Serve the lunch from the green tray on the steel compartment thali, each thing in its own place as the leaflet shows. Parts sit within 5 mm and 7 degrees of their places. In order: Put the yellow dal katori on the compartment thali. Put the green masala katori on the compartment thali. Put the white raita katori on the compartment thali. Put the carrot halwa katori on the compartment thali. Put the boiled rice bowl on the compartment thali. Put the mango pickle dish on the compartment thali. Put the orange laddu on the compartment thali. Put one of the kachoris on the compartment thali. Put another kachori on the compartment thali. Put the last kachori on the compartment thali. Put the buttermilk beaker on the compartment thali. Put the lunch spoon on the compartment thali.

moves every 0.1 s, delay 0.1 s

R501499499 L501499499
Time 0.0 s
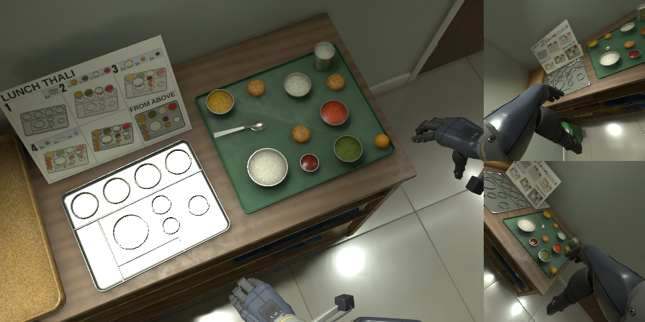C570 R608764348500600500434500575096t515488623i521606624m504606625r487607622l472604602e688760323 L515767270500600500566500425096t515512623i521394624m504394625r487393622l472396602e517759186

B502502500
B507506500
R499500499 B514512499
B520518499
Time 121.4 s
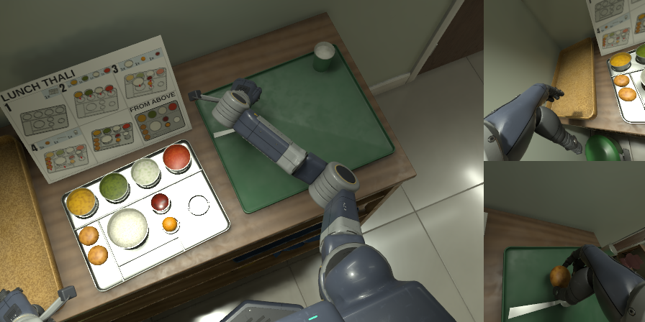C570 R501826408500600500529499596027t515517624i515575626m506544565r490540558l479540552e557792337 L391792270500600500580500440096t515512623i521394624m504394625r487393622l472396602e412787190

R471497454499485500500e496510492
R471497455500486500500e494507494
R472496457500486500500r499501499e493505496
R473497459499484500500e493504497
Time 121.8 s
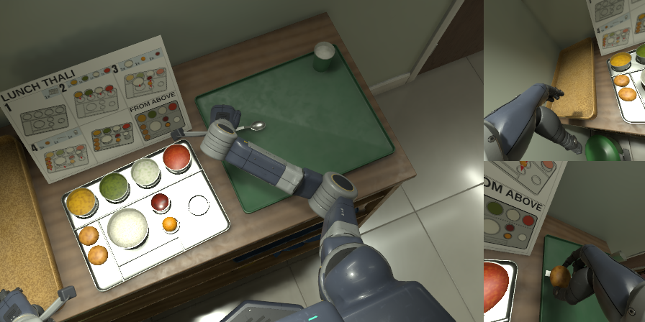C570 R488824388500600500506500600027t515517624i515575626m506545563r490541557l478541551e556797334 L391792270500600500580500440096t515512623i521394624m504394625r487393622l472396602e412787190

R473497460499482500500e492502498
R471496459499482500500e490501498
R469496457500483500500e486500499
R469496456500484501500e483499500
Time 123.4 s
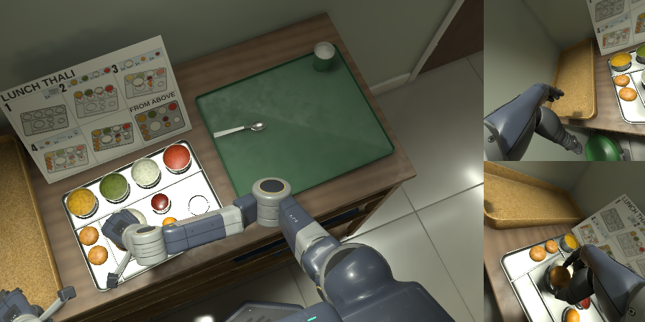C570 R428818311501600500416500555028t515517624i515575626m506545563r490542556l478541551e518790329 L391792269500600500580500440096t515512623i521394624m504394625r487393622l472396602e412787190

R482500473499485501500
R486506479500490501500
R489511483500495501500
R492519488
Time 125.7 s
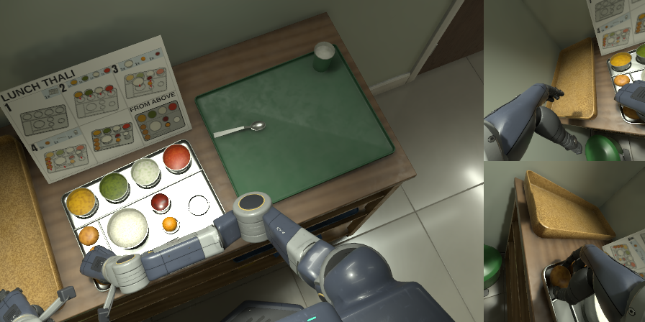C570 R415835294500600500406500535028t516517624i515575626m506545563r490542556l478541551e511792320 L391792270500600500580500440096t515512623i521394624m504394625r487393622l472396602e412787190

Rt500498500i500502500r500499500
Rt500497500i500503500
Rt500496500i500504500
Rt500496500i500505500m500499505r500500503l500499501
Rt500499500m500498507r500499504l501498505
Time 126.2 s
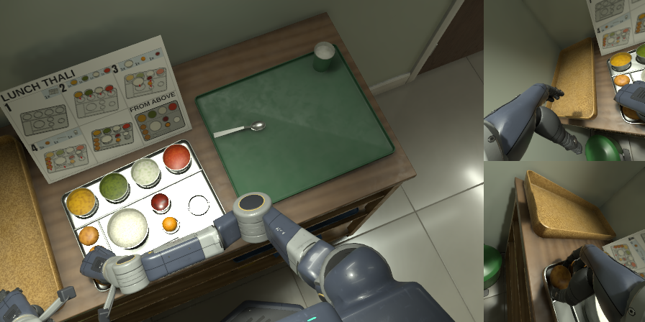C570 R415836294500600500406500535034t516513624i515579626m506545563r490542556l478541551e511792320 L391792269500600500580500440096t515512623i521394624m504394625r487393622l472396602e412787190

Ri500502500m500499509r500499507l500499504
Rm500500506l500499503
R501497500m500501504r500500504l500500502
R502489500i500501499r500500502
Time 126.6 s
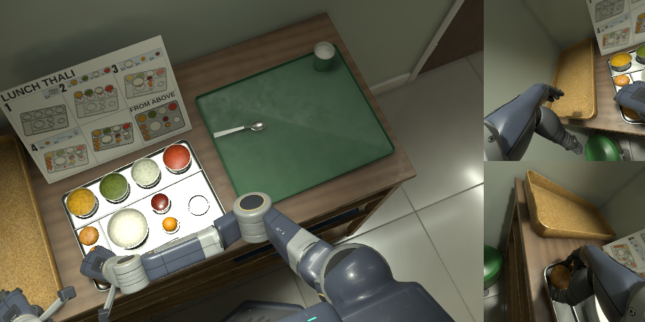C570 R415835294500600500406500535035t516512624i515581626m506543572r490540563l478540556e511792320 L391792269500600500580500440096t515512623i521394624m504394625r487393622l472396602e412787190

R503478502t499496500i500504499r500500502l501500502
R507469507t499492500i500508500m500500501r500500502
R513467513500501500500l500500502
R520475520500504500500t500495500e511495515
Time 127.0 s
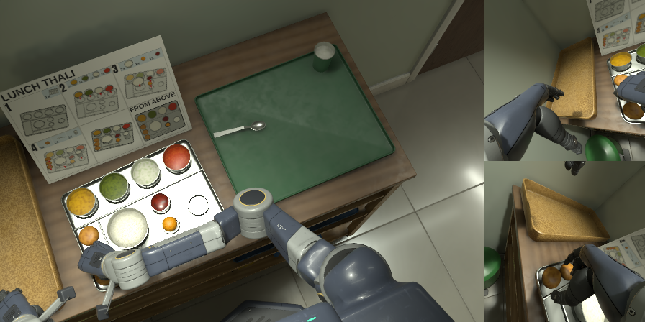C570 R417825296500600500406500535043t515507624i515587625m506544574r490540566l479539558e511790322 L391792269500600500580500440096t515512623i521394624m504394625r487393622l472396602e412787190

R525485526500508500500e518500515
R531493532500510499500e525506514
R535497537500510499500e531509513
R537497538500510500500l501499501e534509512
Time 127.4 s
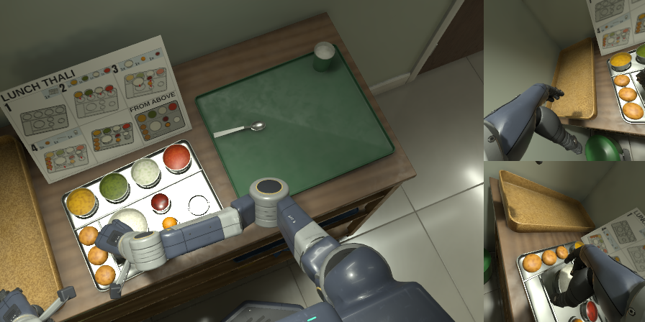C570 R427819307500600500411500545047t515504624i515589626m506544574r490540566l478540559e519791329 L391792270500600500580500440096t515512623i521394624m504394625r487393622l472396602e412787190

R537497538500509500500
R536497539500509499500
R536497539500510499500
R536497538500509500500e534505504
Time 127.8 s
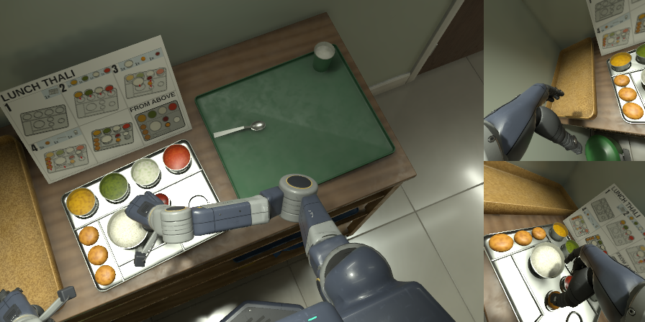C570 R445818326500600500419500559047t515504624i515589626m506544574r490540566l479539560e535795333 L391792269500600500580500440096t515512623i521394624m504394625r487393622l472396602e412787190

R537497538500509500500e534503504
R537497538500509499500e531504501
R536497538500510499500e529503499
R536497538501510500500e528502497
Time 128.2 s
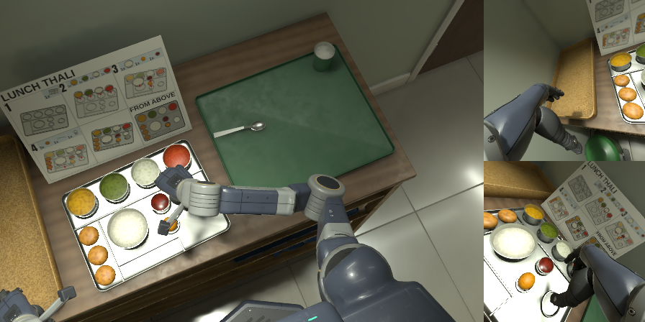C570 R461817343500600500428500570047t515504624i515589626m506544574r490540566l479539560e550798333 L391792270500600500580500440096t515512623i521394624m504394625r487393622l472396602e412787190

R536497538501509500500e527502496
R536497538500509499500e524501497
R536496539500510499500e522499497
R536496539500510500500e521499497
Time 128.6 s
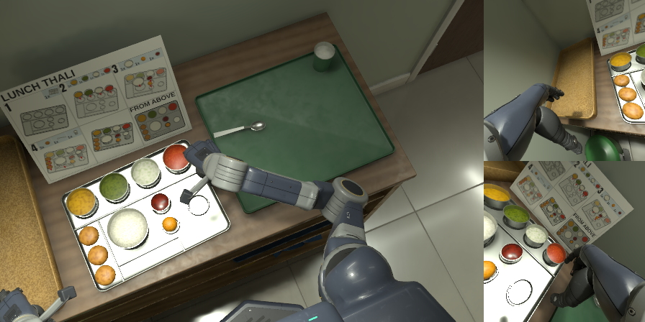C570 R477816360500600500440500580047t515504624i515589626m506544574r490540566l479539560e563799331 L391792270500600500580500440096t515512623i521394624m504394625r487393622l472396602e412787190

R536497538500509500500e520498497
R536497538500509500500e518497498
R536497538500509500500e515496498
R536497538501510500500e513495499
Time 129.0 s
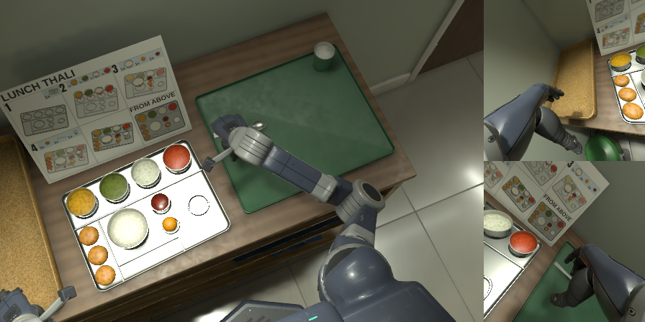C570 R494815377500600499452500588047t515504624i515589626m506544574r490540566l479539560e572798330 L391792270500600500580500440096t515512623i521394624m504394625r487393622l472396602e412787190

R536496537501510500500e512494501
R536496537500509500500e511493503
R536497538500509500500e509491504
R536497538501510500500e507490504
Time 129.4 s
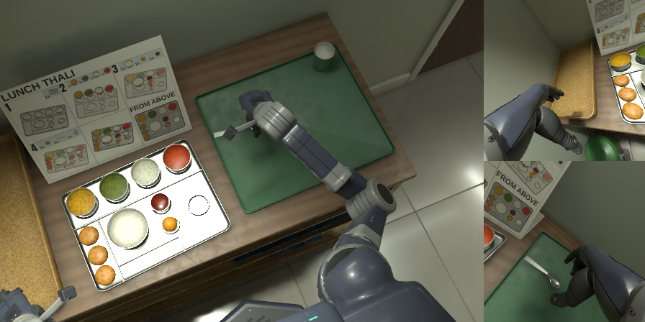C570 R510813394500600499465500594047t515504624i515589626m506544574r490540566l479539560e578796329 L391792270500600500580500440096t515512623i521394624m504394625r487393622l472396602e412787190

R535496538501510500500e506490505
R536496538501509500500e505489507
R536496537500509500500e503488509
R536497537500510500500e502486510
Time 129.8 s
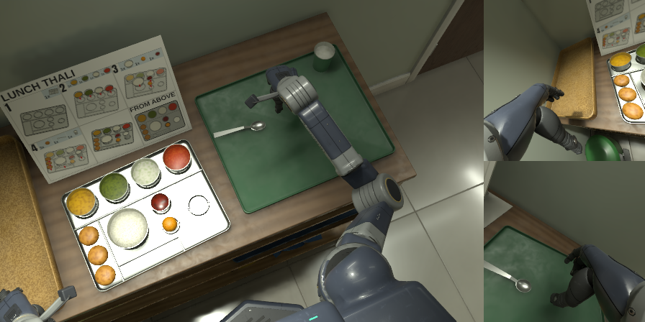C570 R526812411500600500479500598047t515504624i515589626m506544574r490540566l479539560e581791332 L391792270500600500580500440096t515512623i521394624m504394625r487393622l472396602e412787190

R535496537501510500500
R535496537501509499500
R535496537501509499500
R535496538501510500500
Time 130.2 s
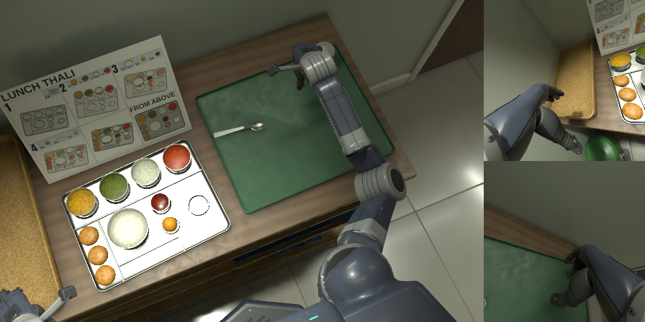C570 R542811428500600499493501600047t515504624i515589626m506544574r490540566l479539560e581784336 L391792270500600500580500440096t515512623i521394624m504394625r487393622l472396602e412787190

R534496537501510500500
R532496534501509500500e491474515
R528498529501509500500
R519505519
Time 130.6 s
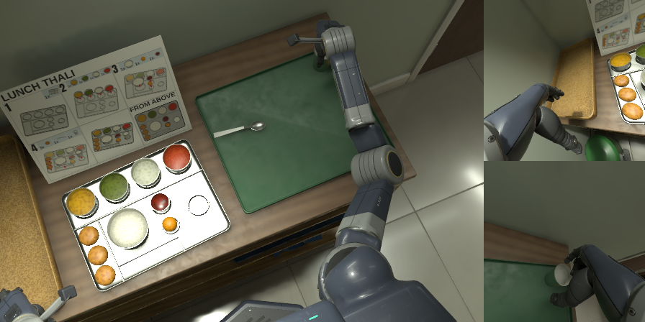C570 R557810444499600499508501600047t515504624i515589626m506544574r490540566l479539560e578774343 L391792270500600500580500440096t515512623i521394624m504394625r487393622l472396602e412787190

R509511509
R503508503
hold
hold
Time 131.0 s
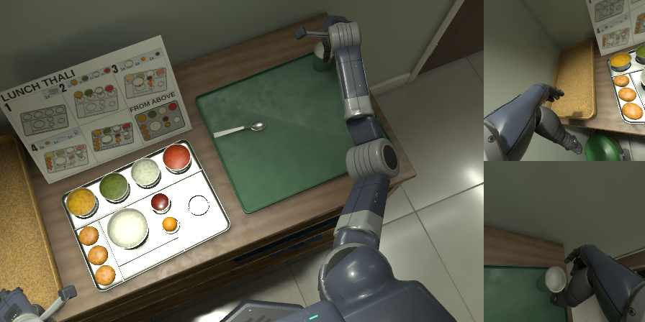C570 R561813448499600500511500599047t515504624i515589626m506544574r490540566l479539560e575771346 L391792270500600500580500440096t515512623i521394624m504394625r487393622l472396602e412787190

hold
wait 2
R499499498
hold
hold
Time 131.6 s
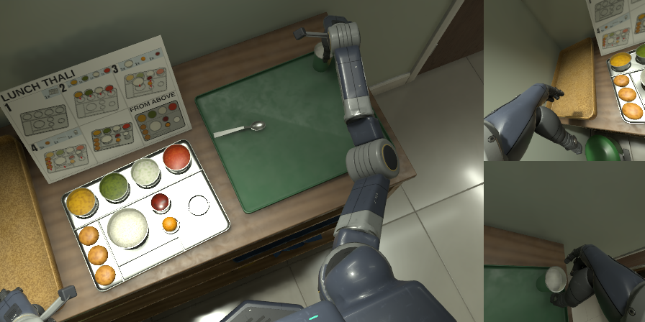C570 R561813448500600500511500599047t515504624i515589626m506544574r490540566l479539560e575771345 L391792270500600500580500440096t515512623i521394624m504394625r487393622l472396602e412787190

R500499498
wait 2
R500504499
R499509499
R499513498
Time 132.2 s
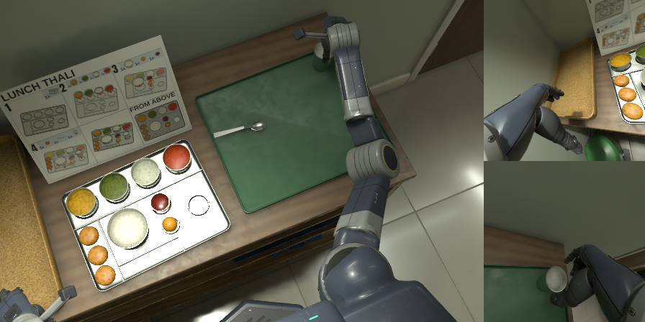C570 R561814448500600500511500599047t515504624i515589626m506544574r490540566l479539560e575771345 L391792270500600500580500440096t515512623i521394624m504394625r487393622l472396602e412787190

R500513498
R500512499
R500510499
R500505499
